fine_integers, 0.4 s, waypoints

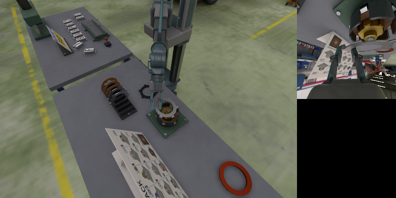R 615 674 135, 40 48 -78, -84 53 -11, 27. Base. Camera 862 976 735, -33 -49 -81, -82 58 -2
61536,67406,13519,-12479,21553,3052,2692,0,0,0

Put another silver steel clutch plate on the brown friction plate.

60400,68610,10498,-12150,21080,4781,44,0,-39,-1
